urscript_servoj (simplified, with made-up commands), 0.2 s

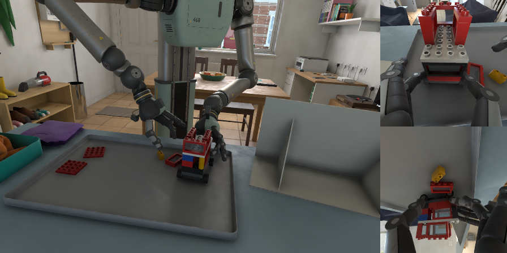R joints 74 89 -128 128 -5 -21 -24, 376 -314 76, 49 30 -82, -53 85 -1, 76, tips 0 -48 145, 23 103 129, 0 46 147, -23 102 130. L joints 16 9 -76 88 19 -27 107, 452 -221 48, 62 -65 -44, -74 -66 -7, 58, tips 0 40 145, 23 -77 145, 0 -36 147, -23 -78 145. Torso joints 788. Base. Camera 984 -638 410, -76 52 -38, 54 84 6
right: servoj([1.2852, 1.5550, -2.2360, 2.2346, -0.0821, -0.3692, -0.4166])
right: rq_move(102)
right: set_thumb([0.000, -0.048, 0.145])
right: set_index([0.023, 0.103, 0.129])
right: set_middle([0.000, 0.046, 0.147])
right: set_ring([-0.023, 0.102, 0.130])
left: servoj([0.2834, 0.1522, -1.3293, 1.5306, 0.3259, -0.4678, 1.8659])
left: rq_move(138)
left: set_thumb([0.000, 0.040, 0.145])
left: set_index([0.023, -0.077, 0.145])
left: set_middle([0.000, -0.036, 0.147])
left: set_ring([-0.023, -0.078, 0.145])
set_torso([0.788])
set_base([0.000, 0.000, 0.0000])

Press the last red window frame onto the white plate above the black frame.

right: servoj([1.2862, 1.5553, -2.2351, 2.2343, -0.0844, -0.3682, -0.4163])
right: rq_move(101)
right: set_index([0.023, 0.102, 0.129])
right: set_ring([-0.023, 0.102, 0.129])
left: servoj([0.2835, 0.1518, -1.3299, 1.5304, 0.3271, -0.4686, 1.8644])
left: rq_move(168)
left: set_thumb([0.000, 0.021, 0.141])
left: set_index([0.023, -0.078, 0.145])
left: set_middle([0.000, -0.007, 0.139])
